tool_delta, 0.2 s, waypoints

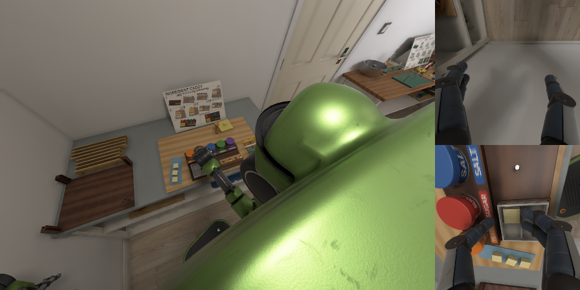R -97 800 427, -4 99 11, 35 12 -93, 46, tips 0 -32 146, 12 31 147, -12 31 146. L -639 787 -178, -14 99 2, 25 6 -97, 126, tips 0 75 145, 12 -74 147, -12 -74 147. Base. Head -45 55. Camera 871, 0 82 57, 100 0 0

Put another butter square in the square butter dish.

R500501511500500500499t500500500i500500500m500501500 L500500500
